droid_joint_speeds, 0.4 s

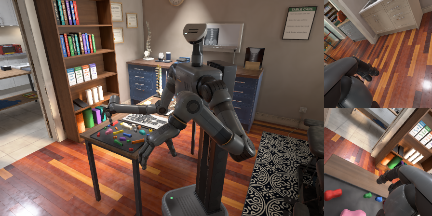R joints 14 10 13 82 -26 -76 58, 560 -479 124, 2 -4 -100, 42 -91 4, 71, tips 17 -13 122, 29 105 124, 6 43 75, -13 40 67. L joints -7 48 37 133 60 -99 11, 422 455 399, 0 0 -100, -100 0 0, 96, tips 17 13 122, 29 -106 123, 6 -107 125, -18 -107 121. Torso joints 728. Base. Camera 586 1006 833, -28 -87 -39, -95 31 -1

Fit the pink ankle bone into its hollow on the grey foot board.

[0.00, -0.01, 0.06, 0.00, 0.00, -0.03, 0.02, 0.26, 0.000, 0.000, 0.000, 0.000, 0.000, 0.000, 0.000, 0.000, 0.000, 0.000, 0.000, 0.000, 0.00, 0.00, 0.00, 0.00, 0.00, 0.00, 0.00, 0.00, 0.000, 0.000, 0.000, 0.000, 0.000, 0.000, 0.000, 0.000, 0.000, 0.000, 0.000, 0.000, 0.000, 0.000, 0.000, 0.000]
